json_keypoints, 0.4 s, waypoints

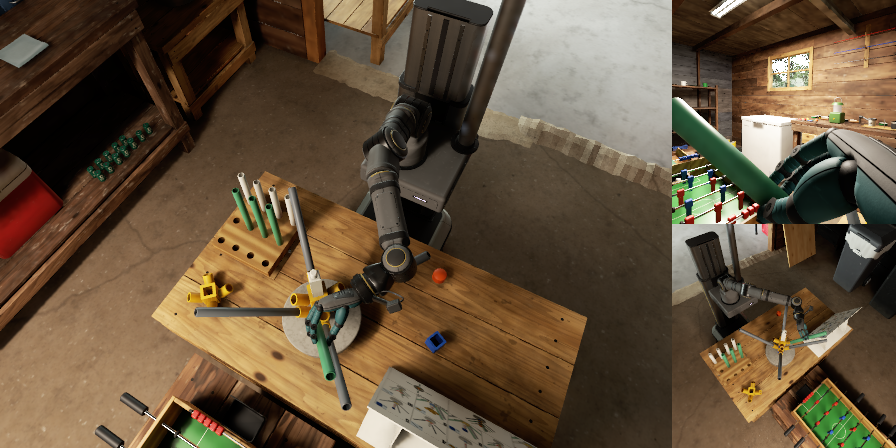R 754 112 1066, 80 7 -60, 33 -88 34, 15, tips 12 24 107, 19 52 105, 3 52 107. Base. Camera 927 273 1918, -42 -27 -87, -49 87 -3
{"arm": {"points": [658.5, 104.0, 1137.9, 748.6, 128.0, 1060.3, 760.3, 96.9, 1072.3], "thumb": [11.5, 24.0, 106.8], "index": [19.0, 51.7, 105.4], "middle": [3.4, 52.2, 107.0]}, "base": [0.0, 0.0, 0.000]}

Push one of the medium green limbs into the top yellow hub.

{"arm": {"points": [670.0, 136.6, 1129.0, 755.9, 156.3, 1046.9, 764.0, 138.6, 1053.6], "thumb": [12.3, 50.1, 98.8], "index": [17.9, 41.6, 101.9], "middle": [4.1, 40.8, 102.6]}, "base": [0.0, 0.2, 0.000]}
